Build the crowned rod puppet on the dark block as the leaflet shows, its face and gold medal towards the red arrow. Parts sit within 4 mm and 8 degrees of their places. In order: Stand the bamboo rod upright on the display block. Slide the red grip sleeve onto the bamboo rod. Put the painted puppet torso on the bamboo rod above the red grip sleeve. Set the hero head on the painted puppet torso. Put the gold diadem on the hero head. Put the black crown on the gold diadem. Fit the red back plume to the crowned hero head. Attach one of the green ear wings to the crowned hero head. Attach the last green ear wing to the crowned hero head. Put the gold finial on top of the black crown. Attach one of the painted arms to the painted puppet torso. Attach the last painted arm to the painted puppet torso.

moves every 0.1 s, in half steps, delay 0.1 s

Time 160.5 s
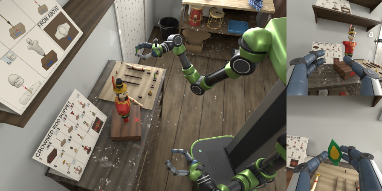C552 R488690482401509508507484598030t500477645i512522646m488525646e589749460 L529717328412480544545500589046t500532646i512469647m488469646e642761322

R507366481504508500500t500511497m500488496
R514368480503510499500
R520368476502512501500
R527370475499514502500
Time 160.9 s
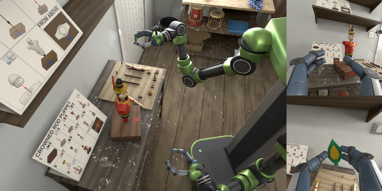C552 R489666479401510514512482598030t500476645i512522646m488524646e575738468 L529717328412480544545500589046t500532646i512469647m488469646e642761322

R535372472498514504500
R541374471497514507500
R546378469494516508500
R553380468491516509500
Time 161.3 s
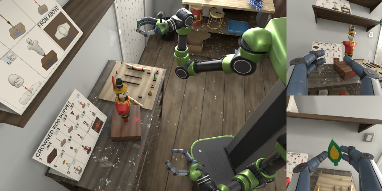C552 R494644475403508522520483596030t500476645i512522646m488524646e563723473 L529717328412480544545500589046t500532646i512469647m488469646e642761322

R561384465489516510500
R566386463488516512500
R567390461485518513500
R557394463480518515500
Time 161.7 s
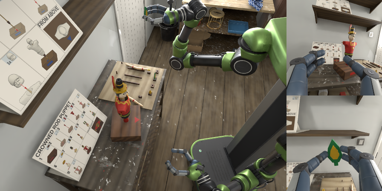C552 R505623469405504531531492595030t500476645i512522646m488524646e552706476 L529717328412480544545500589046t500532646i512469647m488469646e642761322

R524412469472520511500
R483432479467522509500
R442456486464524505500
R419476488464526501500
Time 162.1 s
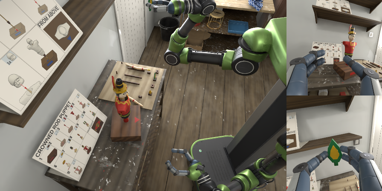C552 R508609465409504541541508591030t500476645i512522646m488524646e542690470 L529717328412480544545500589046t500532646i512469647m488469646e642761322

R409494486466530497500
R407504476469532494500
R411512464475536492500
R418518450481538489500
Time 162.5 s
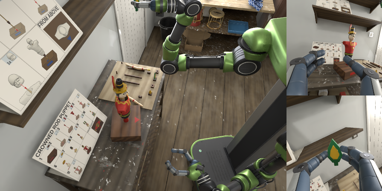C552 R491608462419518555558527577030t500476645i512522646m488524646e535687450 L529717328412480544545500589046t500532646i512469647m488469646e642761322

R427524434488542488500
R440526421497542488500
R456522406506542487500
R472518396513542486500
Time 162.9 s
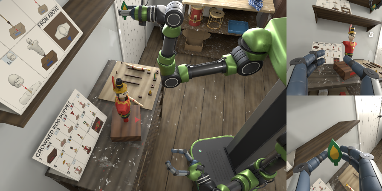C552 R478612451436528572577527558030t500476645i512522646m488524646e533686425 L529717328412480544545500589046t500532646i512469647m488469646e642761322

R491510385519540487500
R507502379525538490500
R522492375530534492500
R531488375531532495500
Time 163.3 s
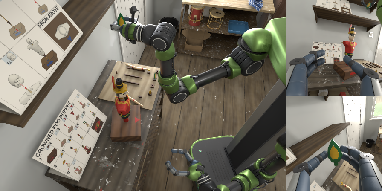C552 R477613431458523588591515540030t500476645i512522646m488524646e538686400 L529717328412480544545499589046t500532646i512469647m488469646e642761322

R530496377531530495500
R520516383529528496500
R496552405519524498500
R474586433508518497500
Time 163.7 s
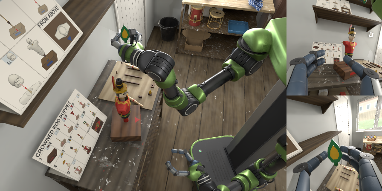C552 R482614409475507597597506524030t500476645i512522646m488524646e546686383 L529717327412480544545499589046t500532646i512469647m488469646e642761322

R459608456501516498500
R457618469498514499500
R462622473498514499500
R467624476500512500500
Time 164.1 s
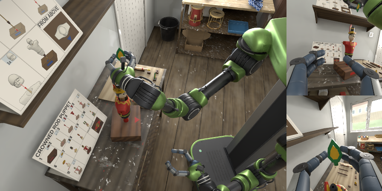C552 R475633400485506599599505515030t500476645i512522646m488524646e550693380 L529717327412480544545499589046t500532646i512469647m488469646e642761322

R471624477500512500500
R474624481501512503500
R478612485501510503500
R485596489
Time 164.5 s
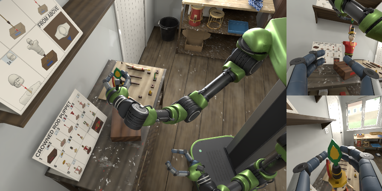C552 R470655396493505600600506507030t500476645i512522646m488524646e551699382 L529717327412480544545499589046t500532646i512469647m488469646e642761322

R494576495500504500500
R499556497
R502532501
R501514503
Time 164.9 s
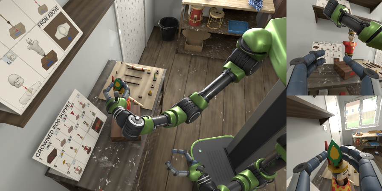C552 R468669394495505600600506504030t500476645i512522646m488524646e553704383 L529717327412480544545499589046t500532646i512469647m488469646e642761322

hold
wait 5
R503498504
hold
R503498504
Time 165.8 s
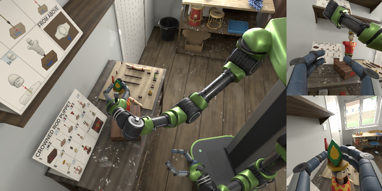C552 R468670394495505600600506504030t500476645i512522646m488524646e553705383 L529717327412480544545499589046t500532646i512469647m488469646e642761322

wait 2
R504498506502498501500
R507498508502496501500
R507500508503496499500i500492498m500487496
hold
